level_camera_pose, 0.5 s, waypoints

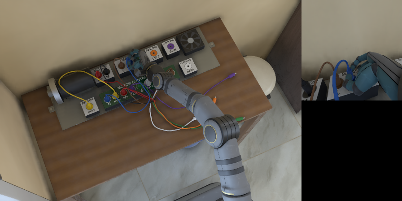R -102 1362 677, -78 61 14, 16 -3 99, 3, tips 16 28 90, 18 48 91, 5 37 52. Base. Camera 1424, -1 94 35, 100 1 0
R475840419422561514516497599003t500500500i500500500m500500500 B500500500

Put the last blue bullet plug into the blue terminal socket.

R475841419423561518516491598000t501521488i503481486m500500501
